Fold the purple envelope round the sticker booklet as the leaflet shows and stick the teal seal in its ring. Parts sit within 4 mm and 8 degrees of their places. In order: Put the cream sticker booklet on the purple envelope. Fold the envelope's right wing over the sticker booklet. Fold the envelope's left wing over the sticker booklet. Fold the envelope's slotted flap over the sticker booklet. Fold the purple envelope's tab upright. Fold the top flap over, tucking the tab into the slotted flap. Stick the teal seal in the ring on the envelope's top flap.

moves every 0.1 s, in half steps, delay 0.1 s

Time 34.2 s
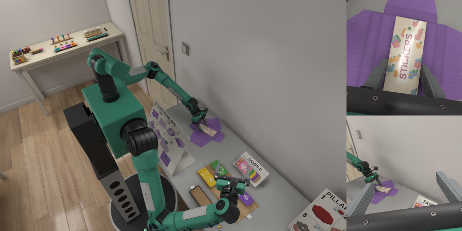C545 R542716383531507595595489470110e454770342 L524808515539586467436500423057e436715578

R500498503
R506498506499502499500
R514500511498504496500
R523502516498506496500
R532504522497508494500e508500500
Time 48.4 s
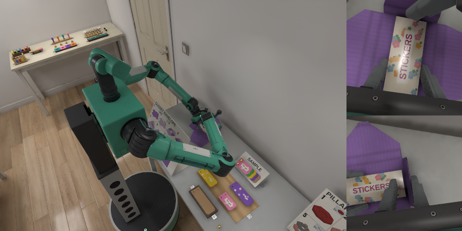C545 R544798501532590529577493436024e531733394 L524808515539586467436500423057e437714578

R493486504519500512500
R492488506520500511500
R485496513517500505500
R476508519514498497500
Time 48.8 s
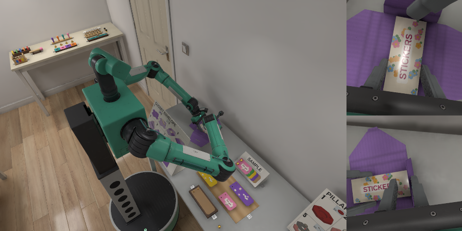C545 R542796502525588541577508436024e531733388 L524808515539586467436500423057e437714578

R474514519511486491500
R476518513507474487500
R483518506504468484500
R489516503504466482500e503492491
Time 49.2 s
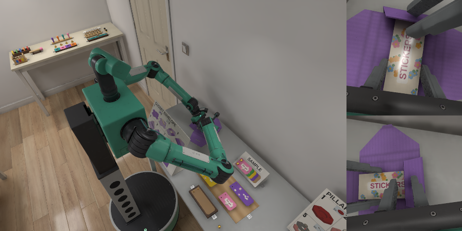C545 R537799506525583550584506447024e529737387 L524808515539586467436500423057e437714578

R492512500505466483500e505488491
R492512500504466484500
R492512500504468484500
R494510497505466483500
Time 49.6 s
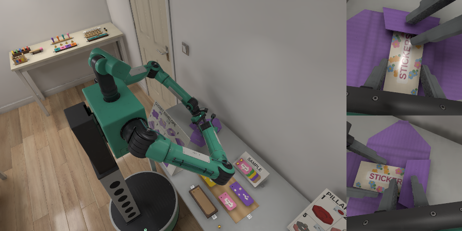C545 R535802506522579558595497469024e529735384 L524808515539586467436500423057e437714578

R496510496504466484500
R497510497502470486500
R497506500501480490500
R497504500501492496500
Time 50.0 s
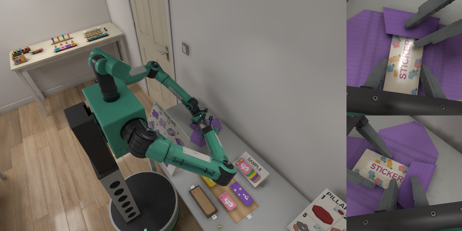C545 R535804505517575564599486491024e530732382 L524808515539586467436500423057e437714578

hold
hold
R499498499
R499500499 L496512502
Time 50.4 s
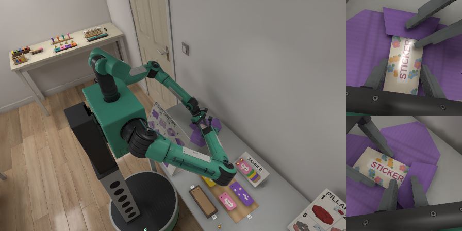C545 R535805505516574565599485492024e530732382 L524808515539586467436500423057e437714578

R500504500 L496508502
R499510501 L496502502501500501513
R497512500
R497514500e502498510 L494502503
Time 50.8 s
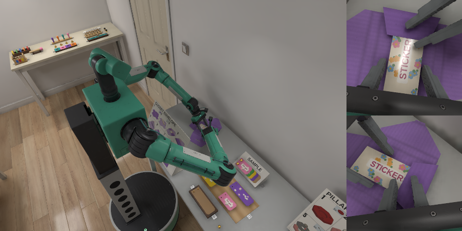C545 R535805505516574565599486492024e530733382 L524808515539586467436500423070e436714578

Re503498511 L487492507
R497514500497498500500 L478484518501496501500
L478482520500484503500
L479486519500472506490
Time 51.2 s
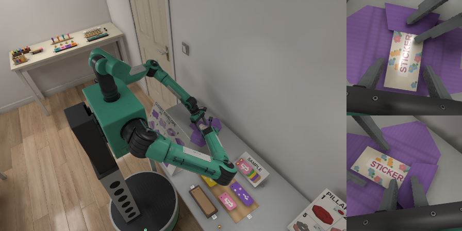C545 R535805505515574566599486493024e531732382 L521806517539587469438500422070e435712580

L482488519500466506500
L482488519502462504495
L482490519502462504500
L484490520500462503496
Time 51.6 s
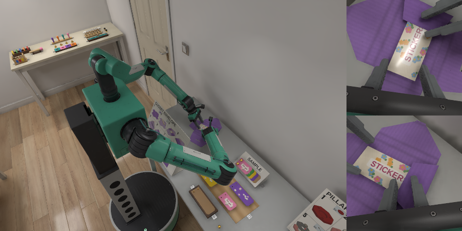C545 R535805505515574566599486493024e531731382 L518804521542588480459499409055e431712583

L484492520499464504500
L482492522500464506495e489504506
L482494522500462506500
L482494522502462504495
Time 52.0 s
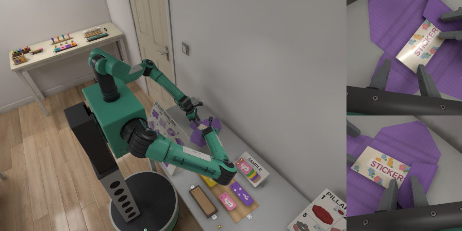C545 R535805505515574566599486493024e531731382 L514802526544590491485498401046e427714585

L482498522500464506500
L482498524500464506495
L484498526502464504500
L482498524502462504495
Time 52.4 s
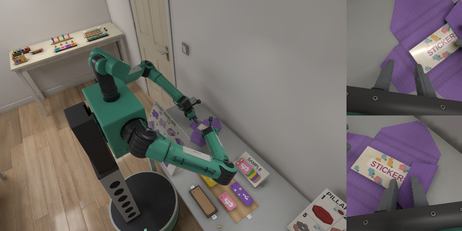C545 R535805505515574566599486493024e531731382 L511801530541591503512498401036e424716586

L482500524500462506500e499506499
L482500524500462506496e501502499
L482500524502464504500
L484500523502464504495
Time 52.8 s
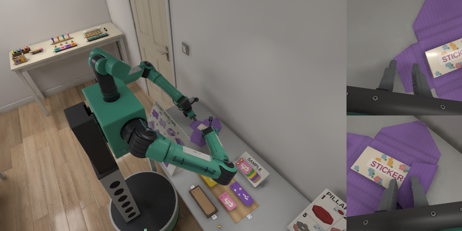C545 R535805505515574566599486493024e531731382 L508801535536592514538499408027e423718586

L484502523500464506500
L484502523500462506500
L481502523500464506500
L481504523502464504500
